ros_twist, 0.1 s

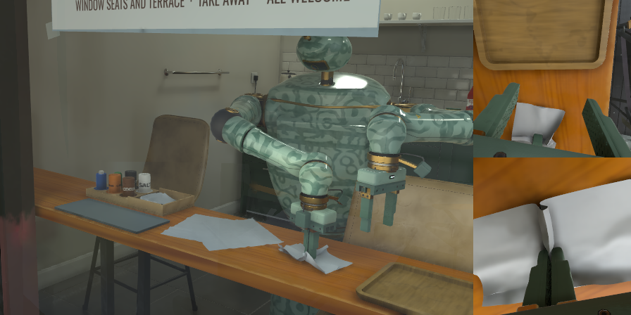R 504 71 13, -1 0 -100, 47 88 -1, 2. L 582 231 141, 1 -1 -100, 88 -48 1, 70. Base. Camera 1668 348 474, -91 -38 -19, -39 92 4

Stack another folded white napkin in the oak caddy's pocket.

right_twist: {linear: {x: 0.000, y: 0.000, z: 0.050}, angular: {x: 0.00, y: 0.00, z: 0.00}}
right_gripper: {position: 0.000}
left_twist: {linear: {x: 0.000, y: 0.000, z: 0.000}, angular: {x: 0.00, y: 0.00, z: 0.00}}
left_gripper: {position: 0.070}
cmd_vel: {linear: {x: 0.000, y: 0.000}, angular: {z: 0.00}}
